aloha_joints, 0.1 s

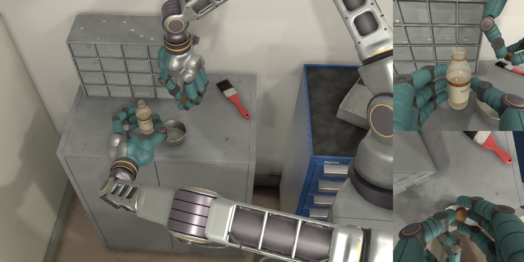R joints 52 37 39 98 -53 56 -146, 631 -500 165, 0 -1 -100, -93 37 0, 24, tips 0 -20 231, 37 8 229, 0 32 236, -37 8 229. L joints -9 92 7 53 71 56 -46, 772 -438 100, -4 -98 -19, -100 4 1, 51, tips 0 41 232, 37 -36 234, 0 -38 234, -37 -37 234. Torso joints 224. Camera 414 536 1317, 11 -61 -79, -99 -11 -5
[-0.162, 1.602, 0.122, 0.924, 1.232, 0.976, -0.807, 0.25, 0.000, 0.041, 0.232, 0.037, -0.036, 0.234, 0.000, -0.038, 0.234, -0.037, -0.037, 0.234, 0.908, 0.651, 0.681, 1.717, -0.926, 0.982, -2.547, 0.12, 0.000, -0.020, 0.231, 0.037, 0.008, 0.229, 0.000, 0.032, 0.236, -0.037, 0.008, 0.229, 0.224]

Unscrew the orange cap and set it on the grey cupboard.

[-0.161, 1.599, 0.122, 0.929, 1.232, 0.975, -0.808, 0.18, 0.000, 0.027, 0.227, 0.037, -0.030, 0.232, 0.000, -0.030, 0.232, -0.037, -0.031, 0.233, 0.942, 0.683, 0.650, 1.765, -0.978, 0.912, -2.544, 0.04, 0.000, -0.003, 0.224, 0.037, 0.008, 0.229, 0.000, -0.001, 0.223, -0.037, 0.008, 0.229, 0.224]
